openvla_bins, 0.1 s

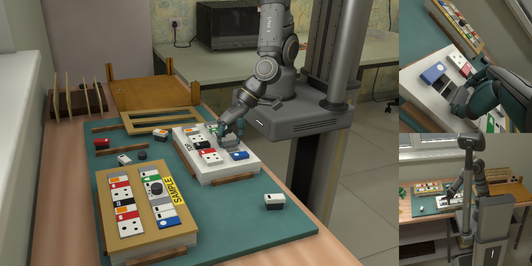R 82 26 930, -1 88 47, -94 16 -31, 24, tips 12 14 104, 13 63 105, 6 38 52. Base. Camera 1321, 0 -89 -46

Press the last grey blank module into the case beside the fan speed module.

128 128 128 128 128 128 77 128 128 128 128 130 128 128 128 128 128 128 128
